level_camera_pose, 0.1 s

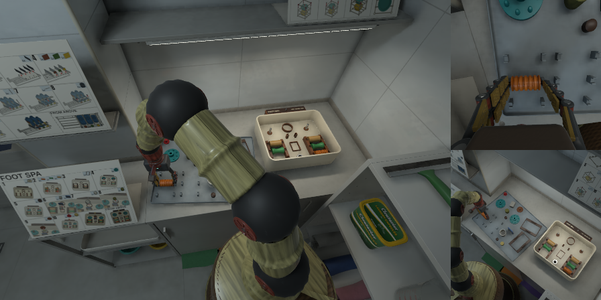R -272 869 464, 0 100 0, 100 0 3, 72. Base. Camera 1737, 0 81 59, 100 0 0
R432717366500600500600500503072 B500500500

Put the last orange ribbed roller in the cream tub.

R432717366500600500600500503051
